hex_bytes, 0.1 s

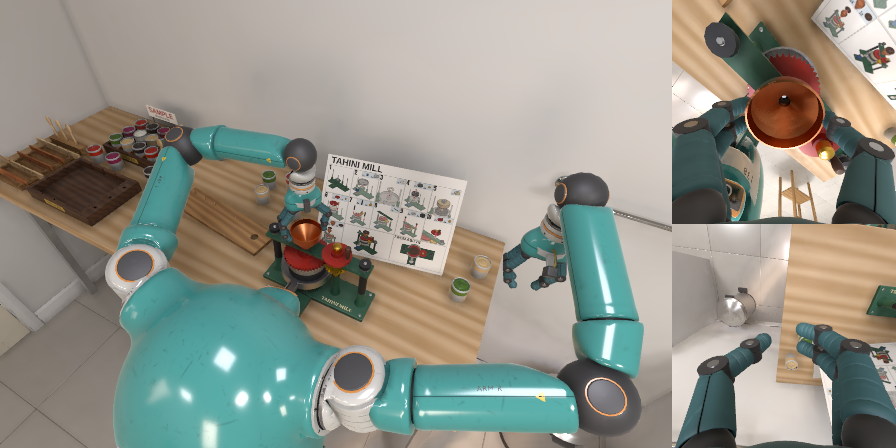R 407 614 452, 1 100 0, -95 0 31, 27, tips 0 -23 146, 12 21 146, -12 22 147. L -60 697 664, 1 100 1, 95 -2 31, 77, tips 0 49 145, 12 -45 147, -12 -46 147. Base. Camera 926, 2 71 70, 100 -3 0

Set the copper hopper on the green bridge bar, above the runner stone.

800800800800800800C8A8008008008008008008008008008008008008008008005828008158008007ED8028007ED802800800800
